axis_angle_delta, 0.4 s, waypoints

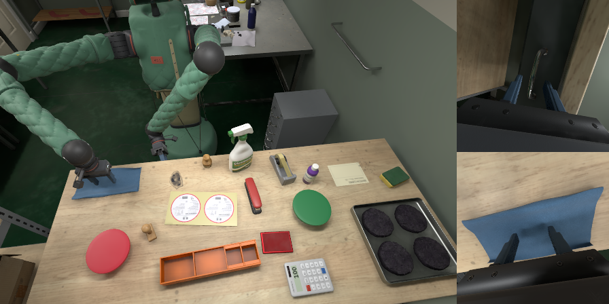R 835 -277 933, 0 0 -100, -2 -100 0, 60. L 730 -49 813, 89 21 -41, 42 -2 91, 44. Base. Camera 1356 164 1771, -57 9 -82, 16 99 0

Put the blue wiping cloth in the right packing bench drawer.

right position: 0.0 0.0 -2.1; rotation: 0.64 -0.74 -0.21 0.2
left position: 3.3 0.8 -1.6; rotation: 0.11 0.30 -0.95 0.1
base: 0.0 0.0 0.0
